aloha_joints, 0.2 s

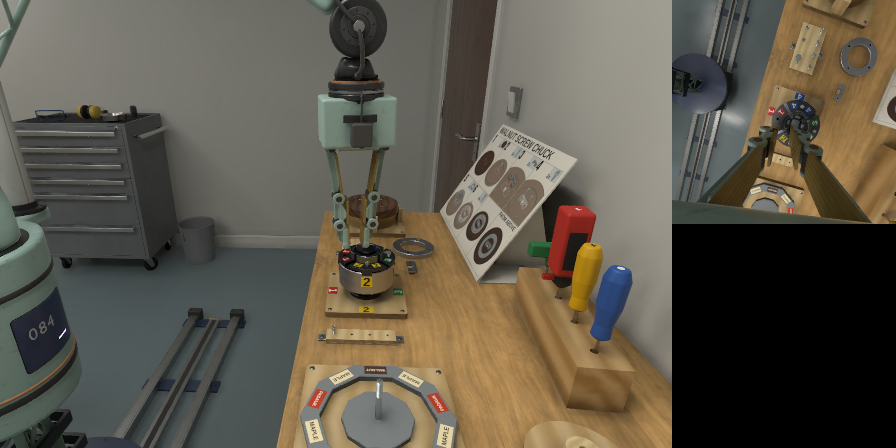R joints -4 32 111 1 37 -96, 732 54 131, 1 1 -100, 99 17 1, 23. Torso joints 153. Camera 731 -645 432, -4 93 -38, 100 5 0
[-0.073, 0.557, 1.937, 0.012, 0.640, -1.677, 0.13, 0.153]

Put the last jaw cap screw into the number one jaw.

[-0.013, 0.551, 1.972, -0.001, 0.620, -1.844, 0.13, 0.153]
